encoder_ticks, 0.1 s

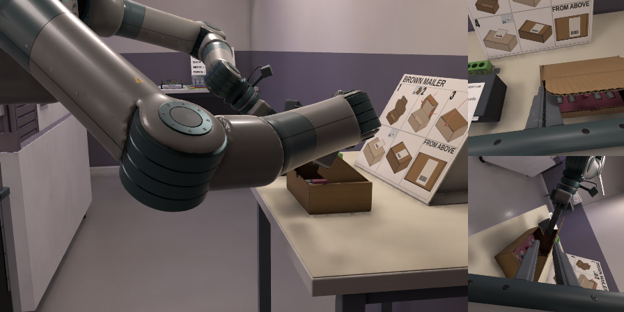R joints 48 39 -58 94 -57 51 49, 602 -29 164, -1 95 -30, 48 27 83, 28. L joints 76 43 -106 128 -162 83 103, 620 196 102, 73 4 -68, 7 -100 1, 2. Torso joints 827. Base. Camera 375 -1050 350, 6 98 -20, 100 -7 -2
2592,2496,1389,3113,1396,2625,2606,28,2911,2538,841,3502,201,2992,3217,2,827,0,0,2048

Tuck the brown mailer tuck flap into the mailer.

2534,2456,1451,3040,1524,2681,2547,28,2911,2535,842,3500,203,2994,3217,0,827,0,0,2048
